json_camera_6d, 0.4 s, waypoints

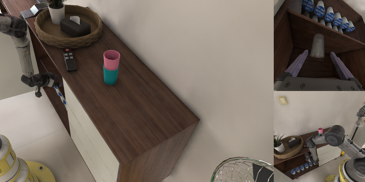R -424 -60 1334, 35 -3 94, -84 -46 29, 80. Camera 1089, 13 -68 -72
{"arm": {"position": [-0.424, -0.060, 1.334], "rotation": [-0.427, 0.886, 0.184, -0.836, -0.464, 0.294], "gripper": 0.080}}

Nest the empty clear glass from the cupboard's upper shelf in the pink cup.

{"arm": {"position": [-0.388, -0.079, 1.388], "rotation": [-0.427, 0.885, 0.185, -0.836, -0.464, 0.294], "gripper": 0.080}}
